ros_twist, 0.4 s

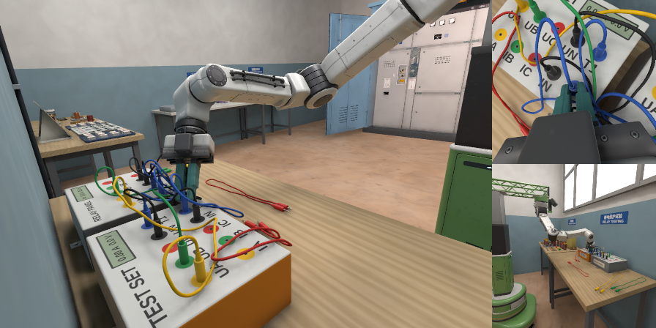R 843 -230 123, 38 46 -80, 77 -63 0, 12. Base. Camera 999 237 335, -52 -80 -31, -83 56 -6

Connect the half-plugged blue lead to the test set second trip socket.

twist: {linear: {x: 0.002, y: 0.003, z: 0.032}, angular: {x: 0.00, y: 0.00, z: 0.00}}
gripper: {position: 0.000}
cmd_vel: {linear: {x: 0.000, y: 0.000}, angular: {z: 0.000}}
